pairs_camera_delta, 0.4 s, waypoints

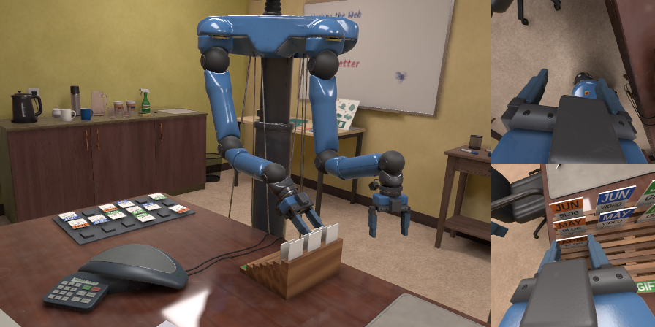R 204 203 1172, 51 75 -42, -75 14 -65, 53. L 453 217 1248, 1 99 16, -99 3 -10, 94. Base. Camera 598, 3 -97 -25

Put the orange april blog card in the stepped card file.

R: position x=+0 y=+0 z=+0 rotation rx=+0.0 ry=+0.0 rz=+0.1 grip=+15 | L: position x=+0 y=+0 z=+0 | base forward=+0 left=+0 turn_left=+0.0
